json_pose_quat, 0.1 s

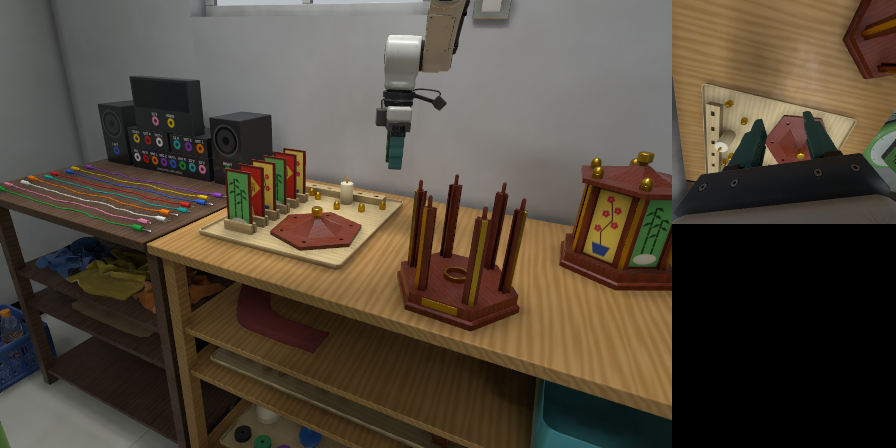R 754 -225 181, -1 0 -100, -89 -45 0, 52. Base. Camera -140 -536 415, 82 42 -39, 46 -89 3
{"arm": {"position": [0.754, -0.225, 0.181], "rotation": [0.001, 0.851, -0.525, -0.003], "gripper": 0.052}, "base": [0.000, 0.000, 0.000]}

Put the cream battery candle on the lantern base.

{"arm": {"position": [0.786, -0.181, 0.162], "rotation": [0.000, 0.851, -0.525, -0.002]}}
